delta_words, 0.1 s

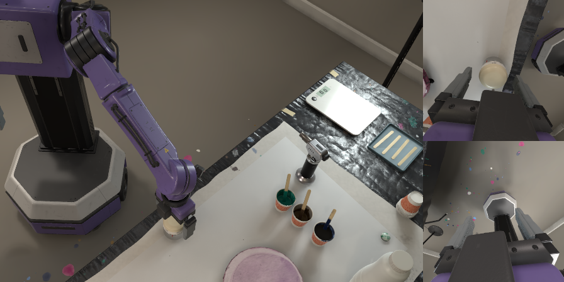R -483 799 634, 0 100 0, -100 0 0, 94. L -14 1013 510, 0 100 0, -68 0 73, 94. Camera 1832, 6 79 61, 100 -8 0

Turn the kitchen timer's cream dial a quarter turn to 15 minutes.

R right 0 L up 4 near 1
